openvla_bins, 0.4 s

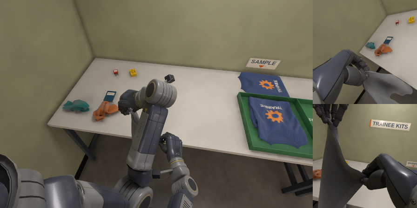R 19 159 701, -45 -7 89, 26 -96 6, 0, tips 15 38 125, 20 51 126, 3 49 126, -12 47 122, -28 49 110. L -92 21 623, -10 57 81, 80 53 -27, 0, tips 14 -43 122, 21 -58 125, 4 -57 125, -13 -53 122, -27 -53 109. Base. Head 10 50. Camera 891, 0 -64 -77

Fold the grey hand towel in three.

144 125 130 113 151 106 0 128 128 128 128 128 128 128 128 128 128 128 128 128 128 128 124 143 149 125 119 107 0 128 128 128 128 128 128 128 128 128 128 128 128 128 128 128 128 128 128 128 128
